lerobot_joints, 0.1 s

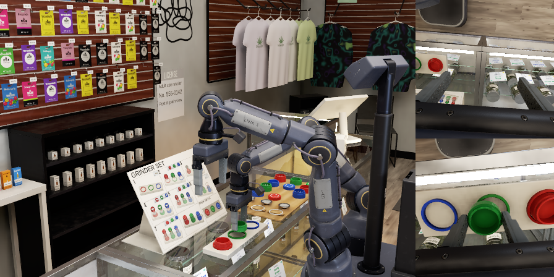R joints -35 51 22 76 -30 75 64, 406 139 60, 0 -1 -100, -1 100 -1, 55. L joints -23 0 -46 60 -20 111 -32, 309 473 323, 0 0 -100, 0 100 0, 110. Torso joints 536. Base. Camera -368 1510 748, 54 -81 -23, -83 -55 0
{"right_j1.pos": -34.8, "right_j2.pos": 51.2, "right_j3.pos": 21.9, "right_j4.pos": 75.9, "right_j5.pos": -30.5, "right_j6.pos": 75.0, "right_j7.pos": 64.3, "right_grip.pos": 50, "left_j1.pos": -23.2, "left_j2.pos": -0.2, "left_j3.pos": -46.1, "left_j4.pos": 59.6, "left_j5.pos": -20.1, "left_j6.pos": 111.1, "left_j7.pos": -31.7, "left_grip.pos": 100, "t1.pos": 536.2, "forward.pos": 0.0, "left.pos": 0.0, "turn_left.pos": 0.0}

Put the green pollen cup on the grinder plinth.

{"right_j1.pos": -36.0, "right_j2.pos": 52.9, "right_j3.pos": 21.7, "right_j4.pos": 73.6, "right_j5.pos": -30.4, "right_j6.pos": 75.3, "right_j7.pos": 64.6, "right_grip.pos": 41, "left_j1.pos": -23.3, "left_j2.pos": -0.2, "left_j3.pos": -46.1, "left_j4.pos": 59.6, "left_j5.pos": -20.1, "left_j6.pos": 111.2, "left_j7.pos": -31.6, "left_grip.pos": 100, "t1.pos": 536.2, "forward.pos": 0.0, "left.pos": 0.0, "turn_left.pos": 0.0}
